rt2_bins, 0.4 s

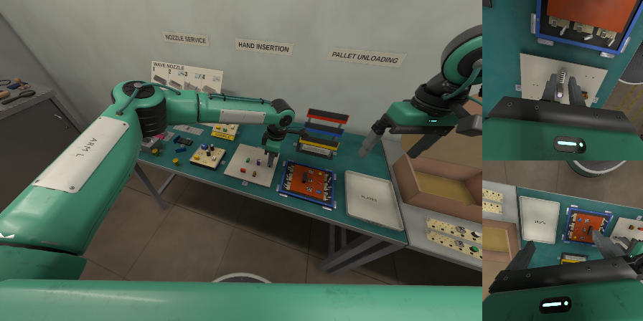R 429 -353 270, 0 0 -100, 0 100 0, 110. L 597 -115 60, 0 0 -100, -95 31 0, 23. Camera 134 -2 564, 67 1 -74, 1 -100 0

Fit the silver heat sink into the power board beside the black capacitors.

0 128 128 128 128 128 128 0 129 128 115 128 128 130 203
